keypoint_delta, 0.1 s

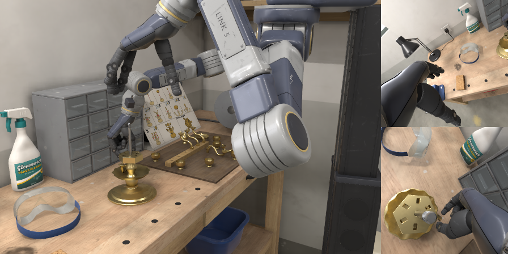R -205 422 1139, 32 95 -4, -95 32 -2, 9, tips 15 30 125, 15 64 126, 6 44 74, -10 40 66, -21 39 60. L -82 123 694, 0 100 0, 96 0 -28, 96, tips 15 12 123, 21 -106 124, 4 -106 125, -13 -107 122, -28 -104 102. Base. Camera 536, 0 28 96, 100 0 0

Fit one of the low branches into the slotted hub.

R500512499503498501495501501t500500500i501500500m500500500r500500500l501500500 L500500500500500500500500500 B500500500
